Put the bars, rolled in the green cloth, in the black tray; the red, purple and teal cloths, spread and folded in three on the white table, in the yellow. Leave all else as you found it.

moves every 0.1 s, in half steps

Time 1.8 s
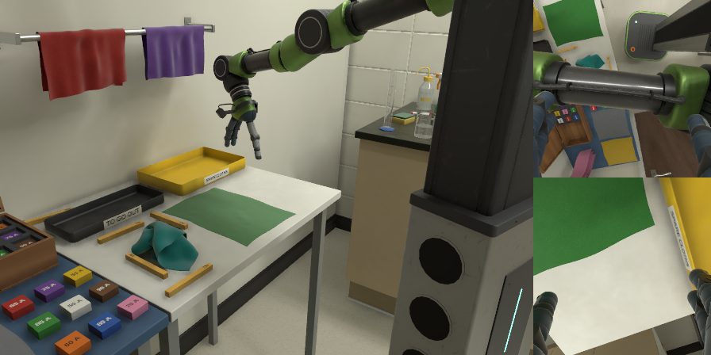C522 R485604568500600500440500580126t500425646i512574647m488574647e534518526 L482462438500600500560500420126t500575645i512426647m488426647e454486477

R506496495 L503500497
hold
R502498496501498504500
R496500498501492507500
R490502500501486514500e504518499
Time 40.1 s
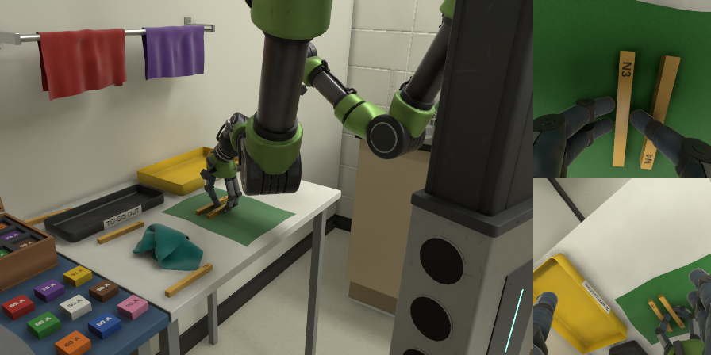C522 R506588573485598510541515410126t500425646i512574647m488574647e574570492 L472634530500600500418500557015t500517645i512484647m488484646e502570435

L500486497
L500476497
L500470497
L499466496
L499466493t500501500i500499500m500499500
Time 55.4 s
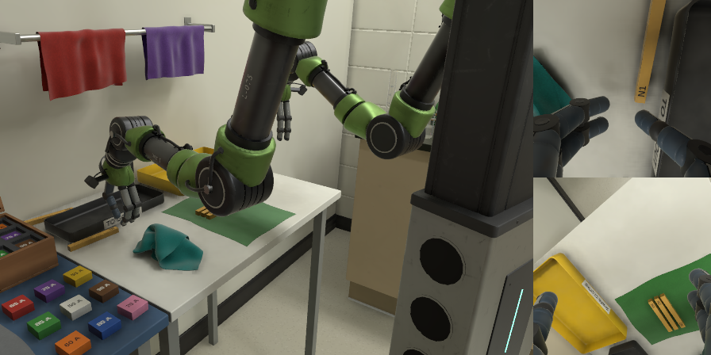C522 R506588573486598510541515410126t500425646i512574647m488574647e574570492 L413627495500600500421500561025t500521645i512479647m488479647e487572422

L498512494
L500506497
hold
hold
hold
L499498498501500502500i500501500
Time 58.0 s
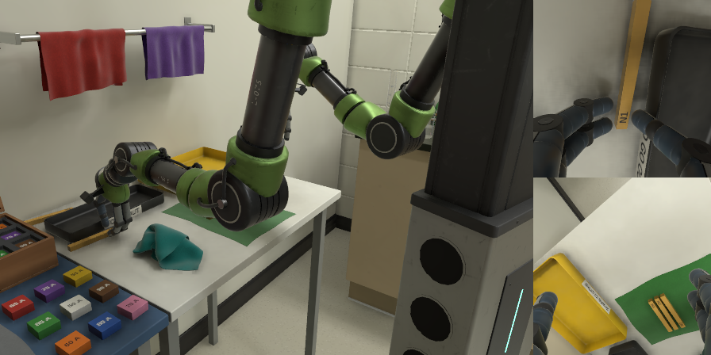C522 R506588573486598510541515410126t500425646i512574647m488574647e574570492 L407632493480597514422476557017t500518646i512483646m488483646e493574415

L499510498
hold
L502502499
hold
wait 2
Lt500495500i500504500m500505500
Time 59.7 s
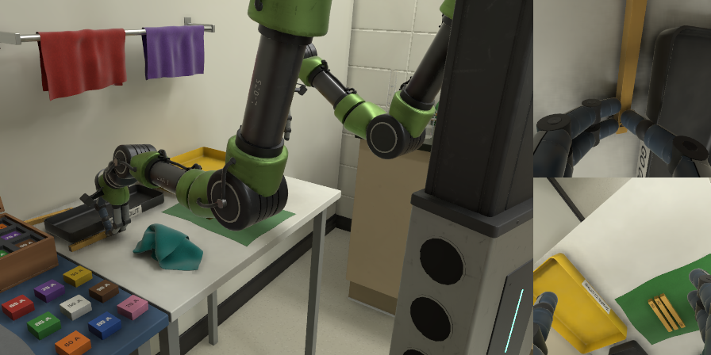C522 R506588573486598510541515410126t500425646i512574647m488574647e574570492 L406633493480597514422475557000t500508644i512490646m488490646e493574415

Lt500497499
Lt500496498i500503499m500505498
Lt500495498i500504499m500506498
Lt500494497i500504498
Lt500493497i500505498m500507497
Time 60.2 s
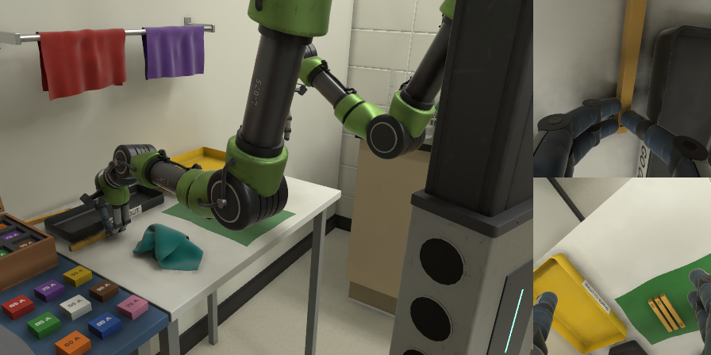C522 R506588573486598510541515410126t500425646i512574647m488574647e574570492 L406633493480597514422475558000t500508644i512491646m488490646e493574415

L503502497
L505502496t500492497i500505498m500508497
L508502494m500507497
L511502491
L514502489
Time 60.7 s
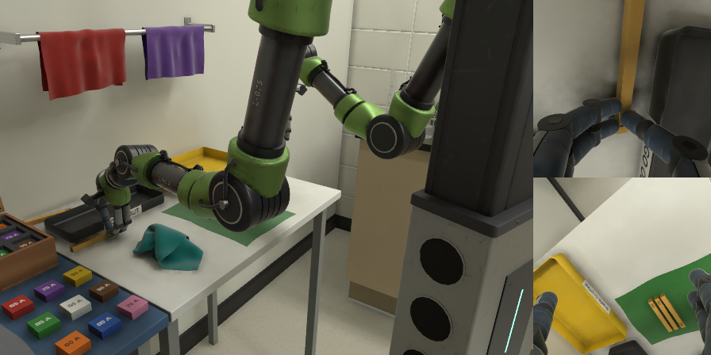C522 R506588573486598510541515410126t500425646i512574647m488574647e574570492 L407633493480597514422475557000t500508644i512491645m488491646e494574414

L515502487
L517502489
L515502490
L514502491
L511502491
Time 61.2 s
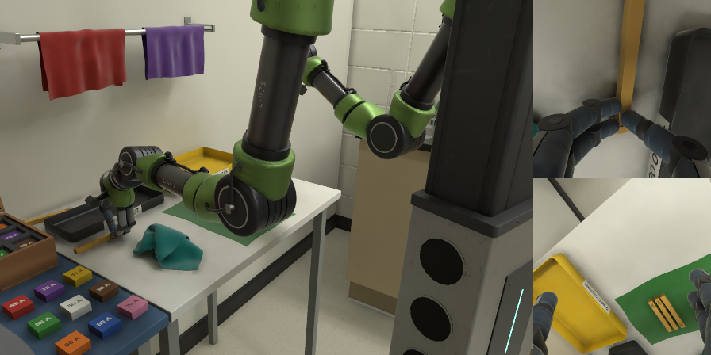C522 R506588573486598510541515410126t500425646i512574647m488574647e574570492 L410633491480597514422475557000t500508644i512491645m488491646e496575412

hold
hold
hold
L502500496499500498500t500494497i500504498m500505498
L500496497t500498499i500501499m500502499
L500494497497498497500t500501500i500499500m500499500
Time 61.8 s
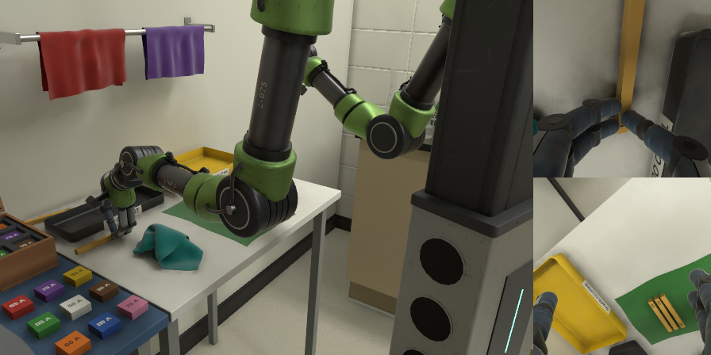C522 R506588573486598510541515410126t500425646i512574647m488574647e574570492 L411633490481597514422476558000t500508644i512491645m488490646e497575411

L499490498496498495500
L499488498495498494500t500502500i500498500m500498500
L497488500495500494500t500501500i500499500m500499500
L496492498495500491500t500507501i500494501m500495501
L496496498494498489500t500507501i500495501m500495500
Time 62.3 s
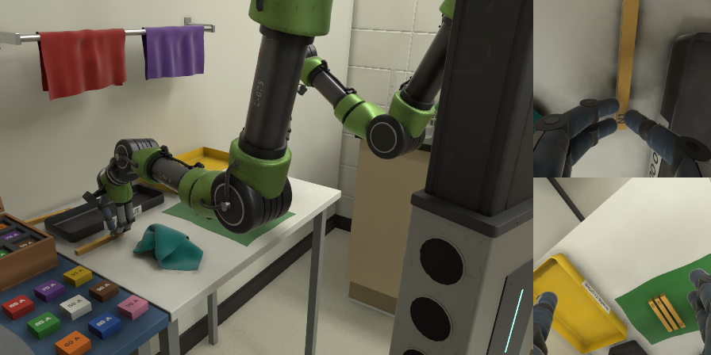C522 R506588573486598510541515410126t500425646i512574647m488574647e574570492 L410631490486598510420482558007t500512645i512487646m488487646e495575413

L495498497491498486500t500508501i500494501m500494500
L495498497490498485500m500496500
L493498495489498483500t500505500i500496500m500496500
L493498495487498485500t500504500i500496500m500496500
L496498495490498488500t500504500i500496500m500496500
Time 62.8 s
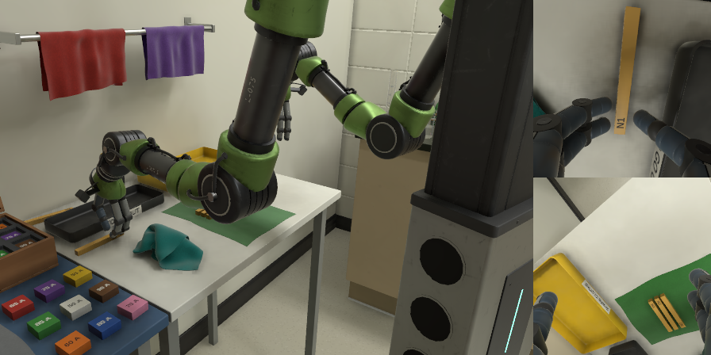C522 R506588573486598510541515410126t500425646i512574647m488574647e574570492 L409631489497600502418496557022t500520645i512481646m488481646e489573418

L497498497492500491500
hold
hold
hold
L503502497
L503506497
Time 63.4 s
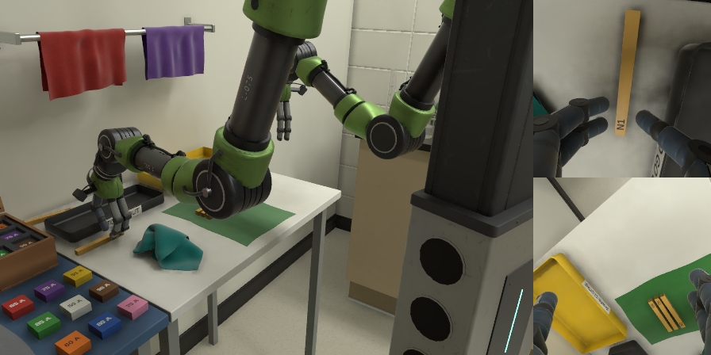C522 R506588573486598510541515410126t500425646i512574647m488574647e574570492 L408631489500600500418500557026t500522645i512479646m488479646e487572420

L503510497
L502512499
L502512499
L503510497
L503506497
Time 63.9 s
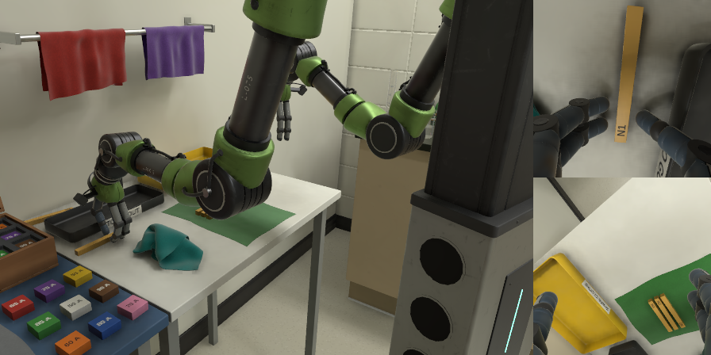C522 R506588573486598510541515410126t500425646i512574647m488574647e574570492 L409634489500600500418500557026t500522645i512479646m488479646e487572420

hold
hold
hold
Lt500495500i500504500m500505500
hold
Lt500495500i500504500
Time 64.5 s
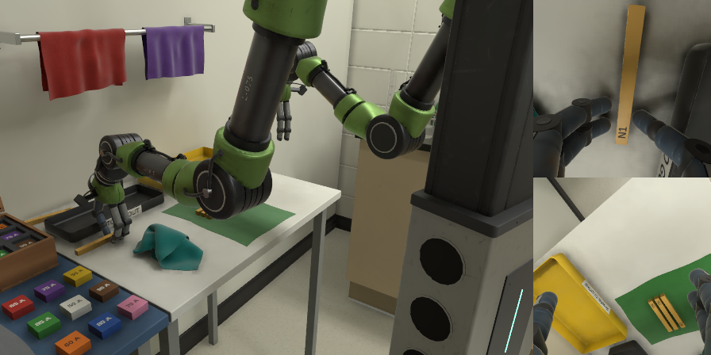C522 R506588573486598510541515410126t500425646i512574647m488574647e574570492 L409634489500600500418500557019t500518645i512482646m488482646e487572420

Lt500495500i500504500m500505500
Lt500495500i500504500m500505500
Lt500495500i500504500
Lt500495500i500504500m500505500
Lt500501500i500505500m500500499
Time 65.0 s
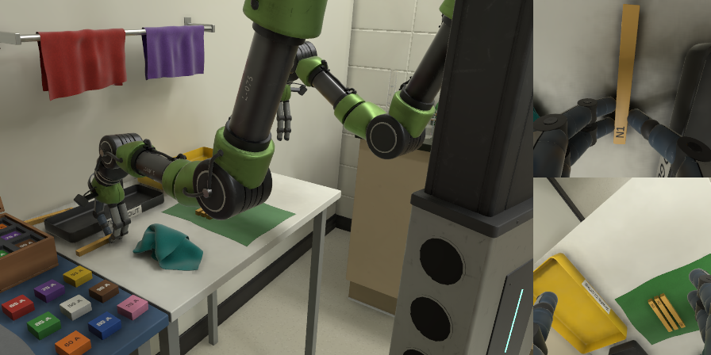C522 R506588573486598510541515410126t500425646i512574647m488574647e574570492 L409634489500600500418500557010t500513646i512486647m488487647e487572420

Lt500497499i500502499m500502499
L502500499t500493497i500504498m500505498
Lt500488495i500506497m500508497
Lm500509497
Li500507497
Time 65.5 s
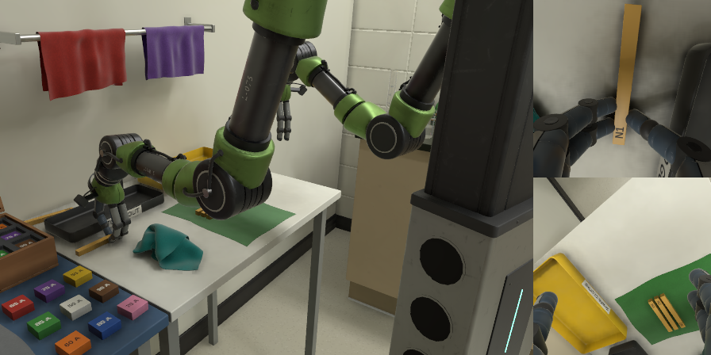C522 R506588573486598510541515410126t500425646i512574647m488574647e574570492 L409635489500600500418500557008t500512645i512487646m488487646e487572420

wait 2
L502492499
L503486500
L504476502
L507468502
L507462502
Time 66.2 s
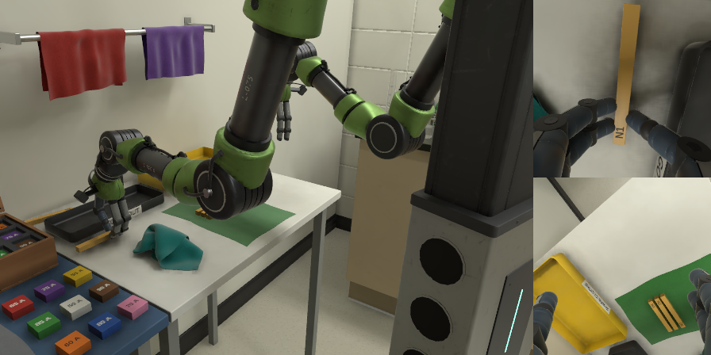C522 R506588573486598510541515410126t500425646i512574647m488574647e574570492 L409631489500600500418500557008t500512645i512487646m488487646e487572420

L508460504
L508464506
L511470507
L516478513
L525486521
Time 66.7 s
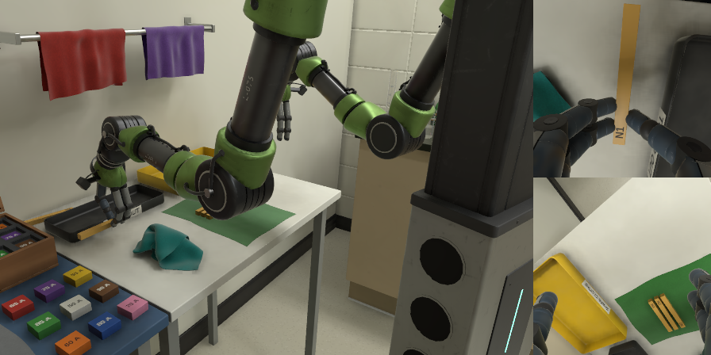C522 R506588573486598510541515410126t500425646i512574647m488574647e574570492 L411624490500600500418500557008t500512645i512487646m488487646e488572420

L539490535
L551490546
L565492558
L576492567
L584494574
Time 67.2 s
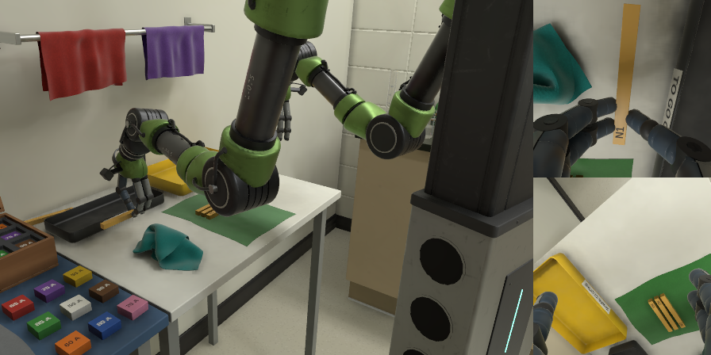C522 R506588573486598510541515410126t500425646i512574647m488574647e574570492 L422623501500600500418500557008t500512645i512487646m488487646e490572423

L588494576
L588496576
L586494574502500499500
L581494571
L576496564
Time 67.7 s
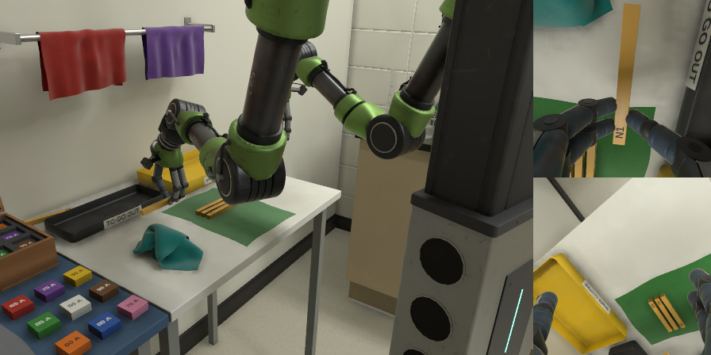C522 R506588573486598510541515410126t500425646i512574647m488574647e574570492 L440622518500600500418500557008t500512645i512487646m488487646e494571430

L572500560
L571504555
L570510554
L570512554
L567516551
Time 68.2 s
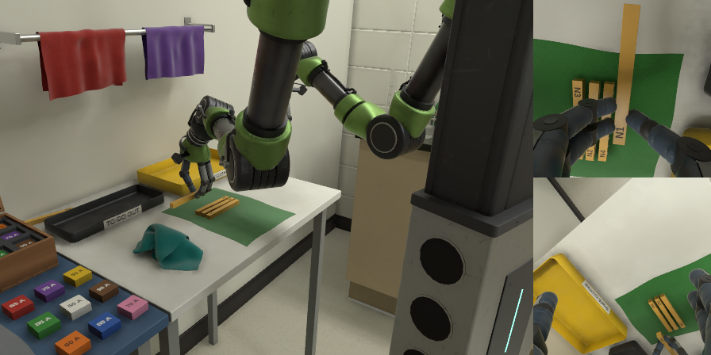C522 R506588573486598510541515410126t500425646i512574647m488574647e574570492 L456624531500600500418500557008t500512645i512487646m488487646e497568438

L568518548
L561518543
L553516537
L540512527
L528508518
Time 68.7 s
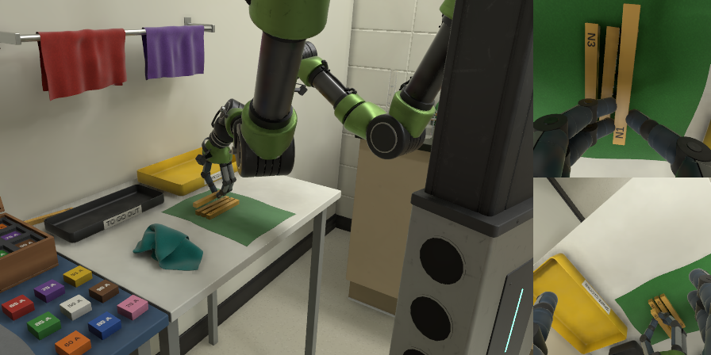C522 R506588573486598510541515410126t500425646i512574647m488574647e574570492 L469628540500600500418500557008t500512645i512487646m488487646e500565445

hold
hold
L502498499
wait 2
L500500500
L500502500
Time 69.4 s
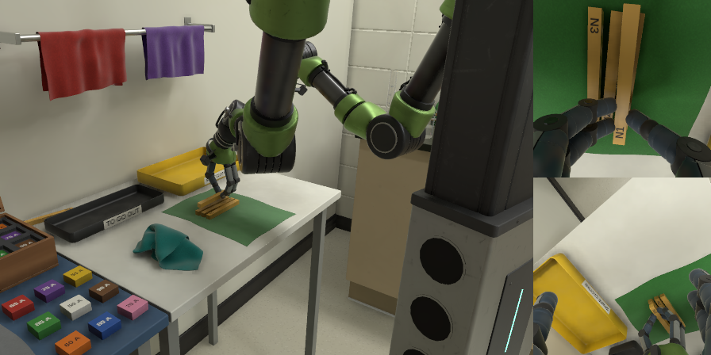C522 R506588573485598510541515410126t500425646i512574647m488574647e574570492 L470628542500600500418500557008t500512645i512487646m488487646e500564446

L499504498
L499508498500502500500
L497510500
L497510500
L497506500
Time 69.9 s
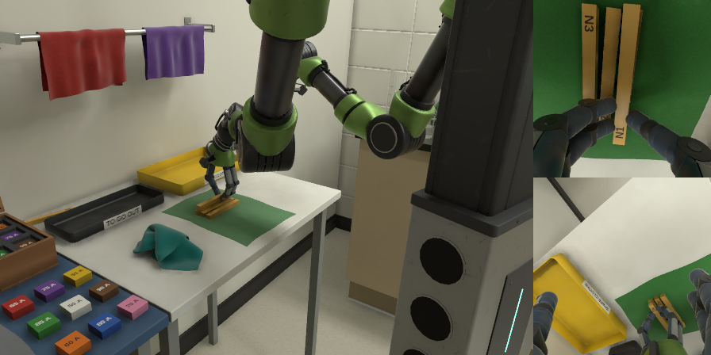C522 R506588573485598510541515410126t500425646i512574647m488574647e574570492 L470630542500600500419500558008t500512645i512487646m488487646e500564447

L499504498500502500500
hold
hold
hold
Lt500493498i500506498m500507498
Lt500498499i500502499m500502499
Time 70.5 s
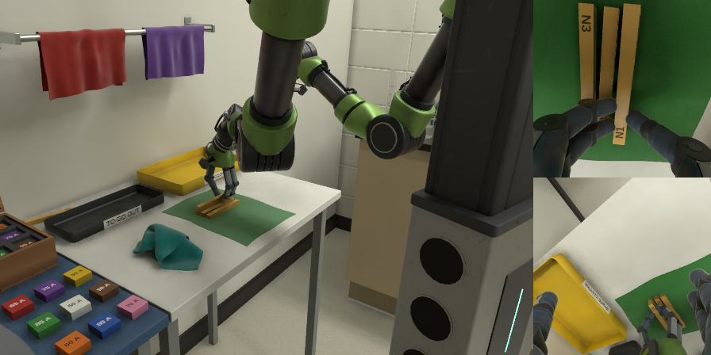C522 R506588573485598510541515410126t500425646i512574647m488574647e574570492 L470631542500600500419500559008t500512645i512487646m488487646e500564447

Lt500501500i500499500m500499500
Lt500502500i500498500m500498500
Lt500503500i500497500m500497500
Lt500504500i500496500m500496500
Lt500507500i500494500m500494500
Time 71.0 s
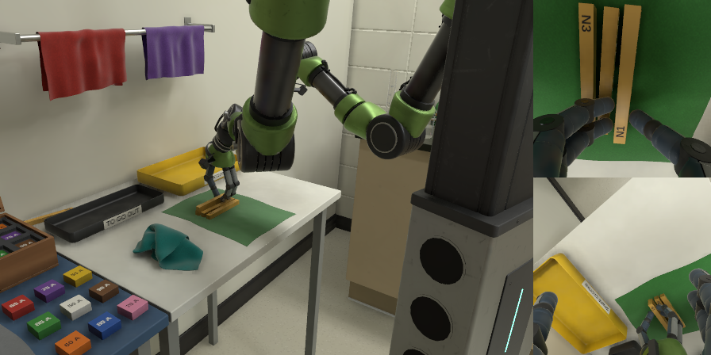C522 R506588573485598510541515410126t500425646i512574647m488574647e574570492 L470631542500600500419500559016t500517645i512483646m488483647e500564447

hold
hold
Lt500502500
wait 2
Lt500503500i500497500m500497500
L501498494t500504500i500496500m500496500
L500498490t500505500i500495500m500495500
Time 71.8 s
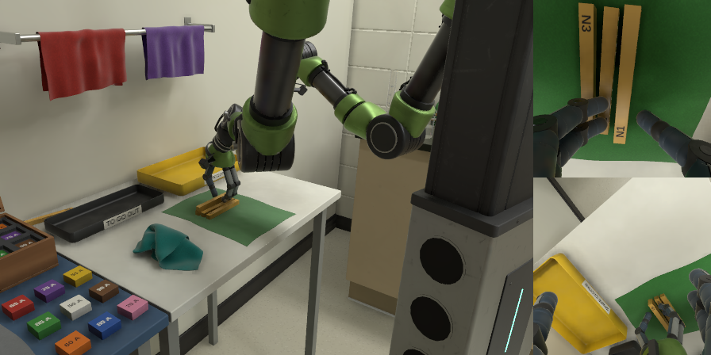C522 R506588573485598510541515410126t500425646i512574647m488574647e574570492 L470631542500600500419500559029t500524645i512477646m488477647e500564447

L500498487500498500500m500496500
L500498484t500504500i500496500m500496500
L499498483t500504500i500496500m500496500
L499498480t500505500i500495500m500495500
L499498477
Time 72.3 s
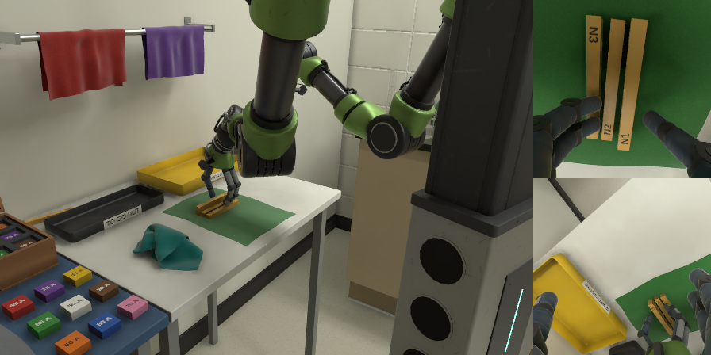C522 R506588573485598510541515410126t500425646i512574647m488574647e574570492 L469631539500600500419500558042t500530646i512471646m488471647e500565444

L499498477t500504500i500495500m500495500
L499498477t500504500
L498498478500498500500t500505500i500495500m500495500
L498498481
L499498483t500505500i500495500m500495500
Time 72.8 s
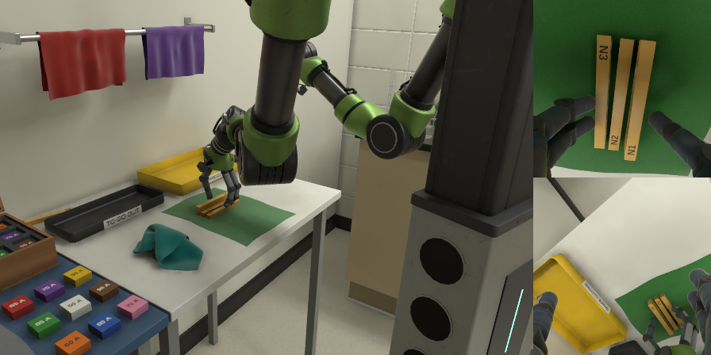C522 R506588573485598510541515410126t500425646i512574647m488574647e574570492 L469631535500600500418500557054t500536645i512465646m488465647e500567440

L500498484
L500498487t500505500i500495500m500495500
hold
L501502494
L502506496
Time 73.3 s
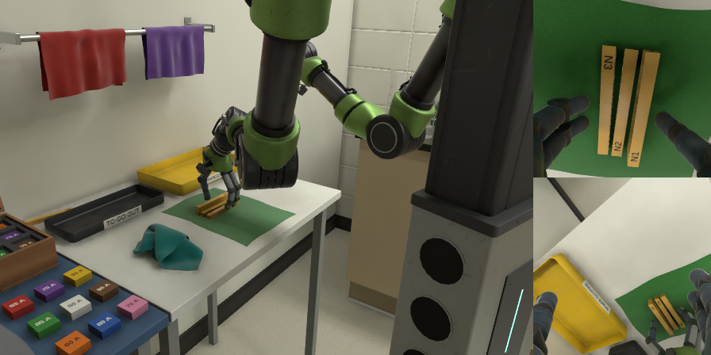C522 R506588573485598510541515410126t500425646i512574647m488574647e574570492 L469631533500600500418500557064t500542645i512460646m488460647e501568438

L500512497
L500514497
L502514499
L502510499
L502506499
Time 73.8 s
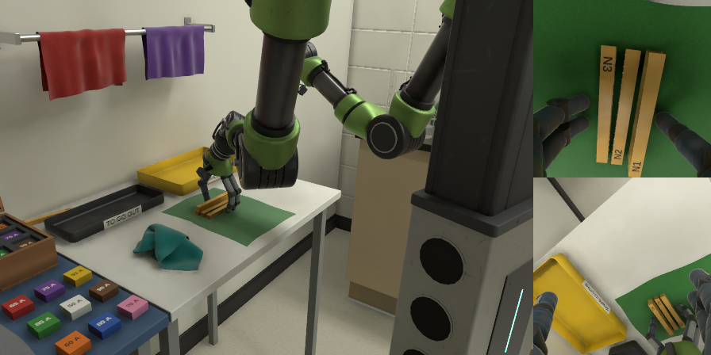C522 R506588573485598510541515410126t500425646i512574647m488574647e574570492 L469634533500600500418500557065t500542645i512460646m488460647e501568438

hold
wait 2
Lt500497500i500502500m500502500
Lt500494500i500505500m500504500
Lt500499500i500501500m500501500
Lt500496500i500504500m500504500
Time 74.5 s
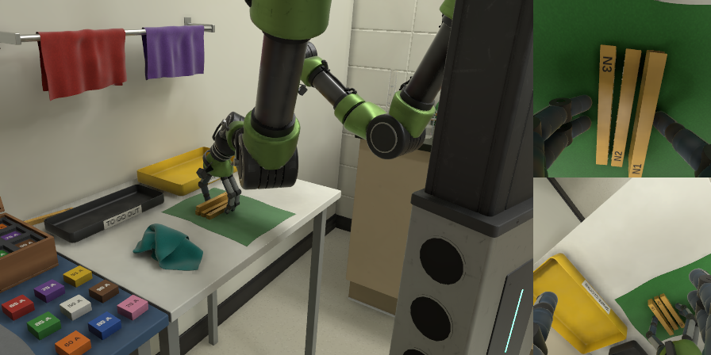C522 R506588573485598510541515410126t500425646i512574647m488574647e574570492 L469634533500600500418500557059t500539646i512462646m488462647e501568438

Li500503500
Lt500496500i500502500m500502500
Lt500499500i500502500m500502500
hold
Lt500498500
Lt500494499i500504499m500504499
Lt500498500i500502500m500503500
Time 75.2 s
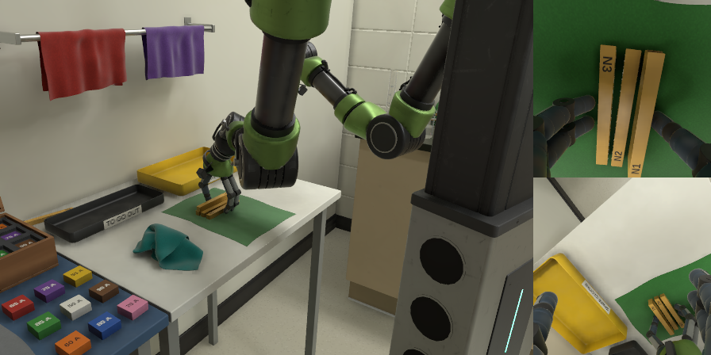C522 R506588573485598510541515410126t500425646i512574647m488574647e574570492 L469634533500600500418500557051t500534645i512466646m488465647e501568438

Lt500497500i500503500m500503500
Lt500496500i500504500m500504500
Lt500499500i500501500m500501500
Lt500495499i500503500m500504499
Lt500495499i500504500m500504499
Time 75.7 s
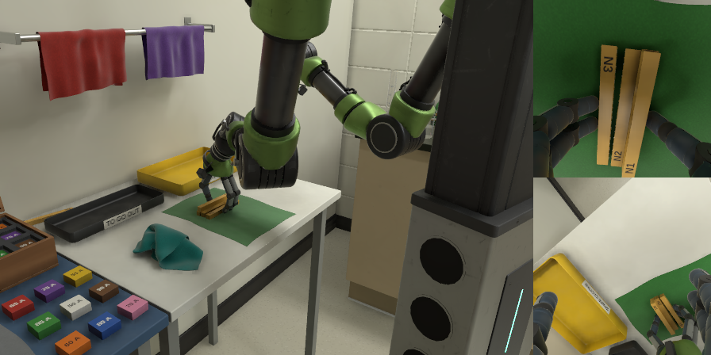C522 R506588573485598510541515410126t500425646i512574647m488574647e574570492 L469634533500600500418500557044t500530645i512469646m488469646e501568438

Lt500499500i500502500m500502500
Lt500498500i500501500m500502500
Lt500496500i500503500m500503500
hold
Lt500496499i500504499m500504499
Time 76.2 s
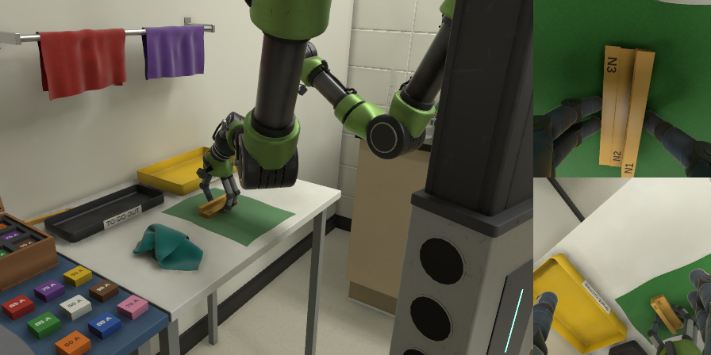C522 R506588573485598510541515410126t500425646i512574647m488574647e574570492 L469634533500600500418500557035t500526645i512473646m488473646e501568438

Lt500502501i500501501m500501501
hold
Lt500502501
Lt500501500i500501500
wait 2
Lt500502500i500497500m500497500
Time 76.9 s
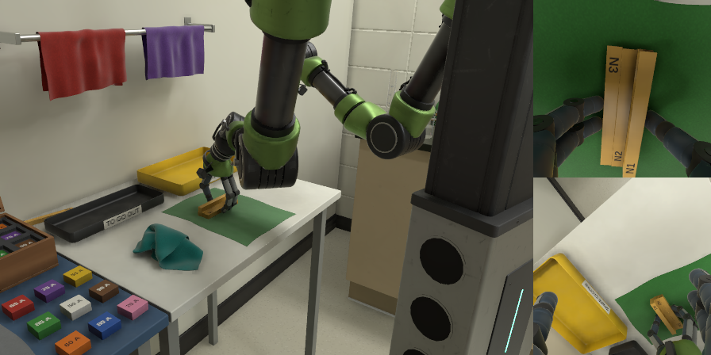C522 R506588573485598510541515410126t500425646i512574647m488574647e574570492 L469634533500600500418500557037t500528646i512474647m488474647e501568438

Lt500507500i500492500m500492500
hold
hold
hold
hold
hold
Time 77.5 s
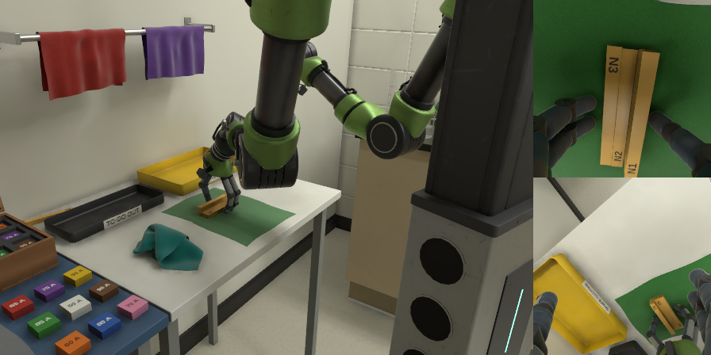C522 R506588573485598510541515410126t500425646i512574647m488574647e574570492 L469634533500600500418500557052t500535646i512466647m488466647e501568438

hold
L500492497t500501500i500499500m500499500
L500486497501498502500t500502500i500498500m500498500
L500474497
L499466496501498502500t500502500i500498500m500498500
L497458497501498502500t500502500
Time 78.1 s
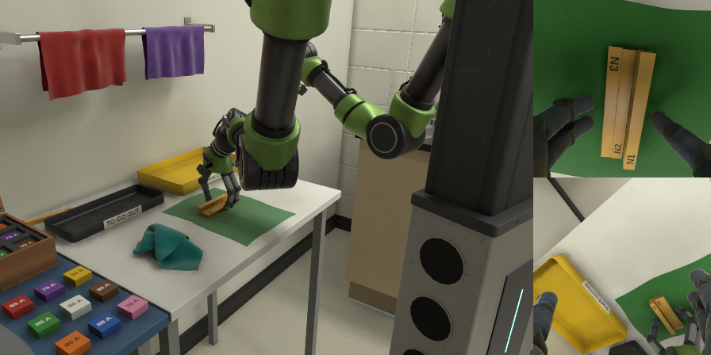C522 R506588573485598510541515410126t500425646i512574647m488574647e574570492 L469631533500600500417499556055t500537646i512465647m488464647e501569438

L496456495503496503500t500502500i500497500m500498500
L497456497503496503500t500502500
L498460494503496503500t500504500i500496500m500496500
L492464491503494503500m500496500
L484468487504490505500t500504500i500497500m500496500
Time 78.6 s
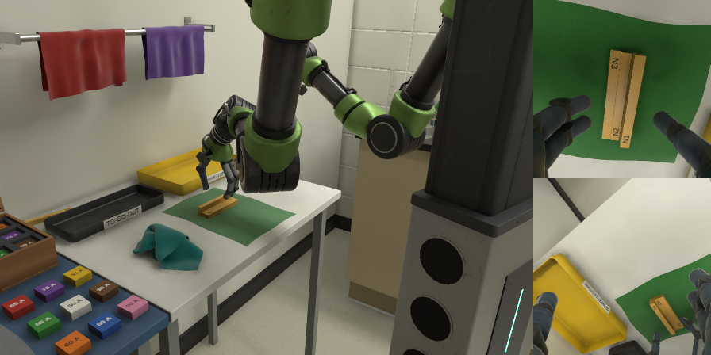C522 R506588573485598510541515410126t500425646i512574647m488574647e574570492 L468622532497600502416497554062t500541646i512461647m488461647e501569436

L472470482504484505500t500504500i500495500m500495500
L461472475505480506500t500504500
L449472466507474505500t500505500i500494500m500495500
L440474461508470506500
L432472458511466507500t500506500i500494500m500494500
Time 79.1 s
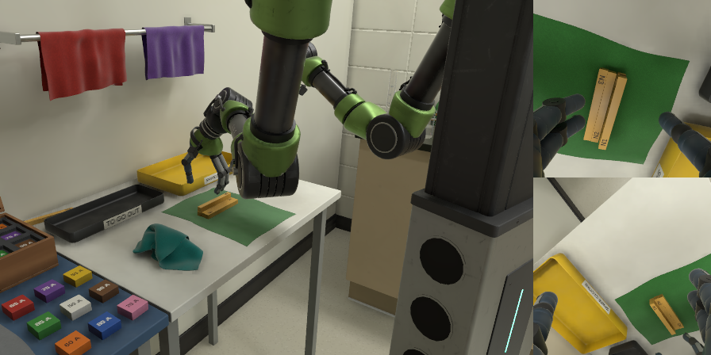C522 R506588573485598510541515410126t500425646i512574647m488574647e574570492 L459616527493600506409491539074t500546646i512455647m488455647e500571433

L428474456511464507500t500504500
L422476452511462507500t500506500i500494500m500494500
L420478452511462507500m500495500
L419480455511462507500t500506500i500495500m500494500
L423486457511462507500i500496500
